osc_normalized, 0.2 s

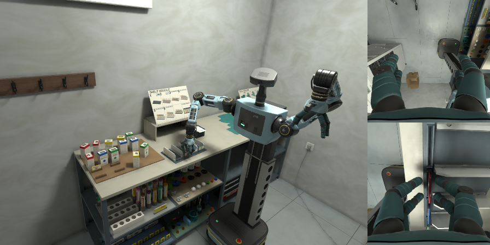R 346 -346 53, 1 -3 -100, 8 -100 3, 23, tips 19 -19 131, 19 19 131, -19 19 131, -19 -19 131. L 342 438 581, 0 0 -100, 0 -100 0, 112, tips 19 66 131, 19 -66 131, -19 -66 131, -19 66 131. Base. Camera 1342 785 969, -58 -70 -40, -79 62 6

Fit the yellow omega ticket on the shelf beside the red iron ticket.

[-0.002, 0.001, 0.072, 0.000, 0.000, 0.000, 0.60, 0.000, 0.000, 0.000, 0.000, 0.000, 0.000, 0.000, 0.000, 0.000, 0.000, 0.000, 0.000, 0.000, 0.000, 0.000, 0.000, 0.000, 0.000, -1.00, 0.000, 0.000, 0.000, 0.000, 0.000, 0.000, 0.000, 0.000, 0.000, 0.000, 0.000, 0.000, 0.000, 0.000, 0.000]
